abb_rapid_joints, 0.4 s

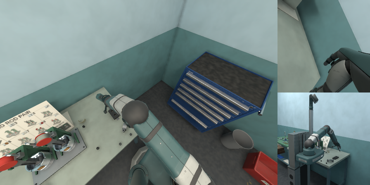R joints -85 59 80 -15 -26, 122 744 123, 29 34 -89, -28 92 26, 52, tips 15 2 124, 15 93 125, 6 44 74. Torso joints 701. Base. Head 40 55. Camera -5 220 841, 44 37 -82, 64 -77 0
MoveAbsJ [-85.3,59.0,79.8,-15.3,-26.1], vmax, fine, tool0;
g_MoveTo 51.5;
Set_thumb [15.0,1.7,124.2];
Set_index [14.7,92.9,125.5];
Set_middle [6.3,43.5,74.0];
Set_torso [700.6];
Set_base [0.0,0.0,0.0];
Set_head [40.0,55.1];

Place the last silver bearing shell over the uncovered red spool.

MoveAbsJ [-85.3,58.9,79.9,-15.3,-26.2], vmax, fine, tool0;
g_MoveTo 51.9;
Set_thumb [15.2,1.4,124.8];
Set_index [14.6,92.7,125.5];
Set_middle [6.3,43.5,74.1];
Set_base [-0.2,0.0,9.8];
